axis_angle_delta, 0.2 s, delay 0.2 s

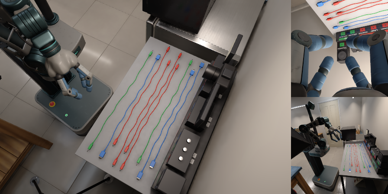R 479 -93 338, 56 -12 -82, 71 57 41, 40, tips 0 -30 157, 29 0 157, 0 29 157, -29 0 157. Base. Camera 840 -217 1035, -21 32 -93, 81 59 2

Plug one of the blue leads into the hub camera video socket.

position: 0.1 0.1 0.0; rotation: -0.54 0.80 -0.25 0.1; gripper: 4.0; thumb: 0.0 0.0 0.0; index: 0.0 0.0 0.0; middle: 0.0 0.0 0.0; ring: 0.0 0.0 0.0
base: 7.9 0.8 12.6
